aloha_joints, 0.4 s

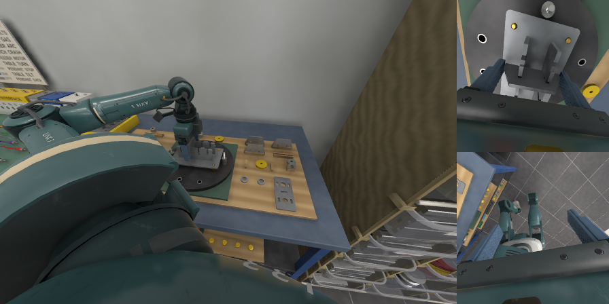R joints 124 46 -74 111 -49 116 -101, 303 -180 344, 0 0 -100, 0 -100 0, 110. L joints 97 108 -91 121 -89 96 -36, 270 479 91, 0 0 -100, 76 64 0, 89. Torso joints 351. Base. Head 49 40. Camera 85 64 439, 50 58 -64, 76 -65 0
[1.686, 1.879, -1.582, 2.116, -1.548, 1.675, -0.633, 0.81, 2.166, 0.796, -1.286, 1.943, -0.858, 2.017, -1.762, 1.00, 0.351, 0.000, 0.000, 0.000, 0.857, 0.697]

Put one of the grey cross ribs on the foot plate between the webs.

[1.662, 1.885, -1.613, 2.119, -1.571, 1.625, -0.636, 0.71, 2.166, 0.796, -1.286, 1.944, -0.858, 2.017, -1.762, 1.00, 0.351, 0.000, 0.000, 0.000, 0.856, 0.697]
